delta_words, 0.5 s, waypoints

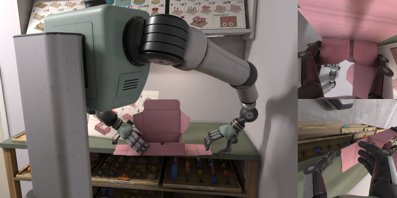R 297 475 1062, -61 78 16, -79 -60 -7, 56, tips 0 -39 145, 23 35 147, 0 34 146, -23 34 146. L -38 467 1132, 77 64 2, -3 0 100, 126, tips 0 83 141, 23 -67 147, 0 -68 147, -23 -68 147. Base. Camera 508, 0 21 98, 100 2 0

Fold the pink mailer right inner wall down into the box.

R left 40 down 4 away 3 tipright 1 open 2t500500500i500502500m500502500r500502500 L away 1 tipaway 0 close 7t500487506i500510502m500504501r500509502 B500500500
